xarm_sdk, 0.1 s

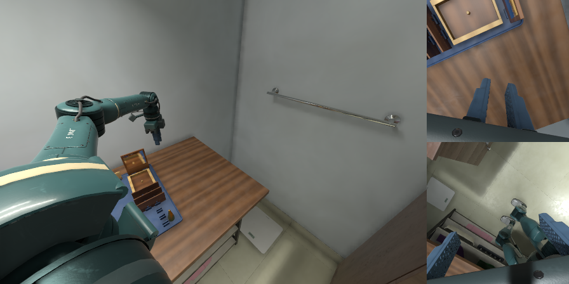R 370 -278 420, -1 -1 -100, -76 -65 1, 110. L 409 674 202, 0 0 -100, 77 64 0, 22. Base. Head 40 34. Camera 97 57 624, 63 53 -56, 64 -77 0
right.set_servo_cartesian([369.7, -278.0, 419.7, 179.5, -0.1, -49.8])
right.set_gripper_position(850)
left.set_servo_cartesian([408.8, 673.9, 202.3, -180.0, 0.1, 129.8])
left.set_gripper_position(170)
base.move(0.0, 0.0, 0.0)
head.move(40.0, 34.0)

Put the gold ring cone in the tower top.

right.set_servo_cartesian([369.7, -278.1, 419.7, 179.5, -0.1, -49.8])
left.set_servo_cartesian([403.9, 665.9, 199.4, -180.0, 0.1, 126.8])
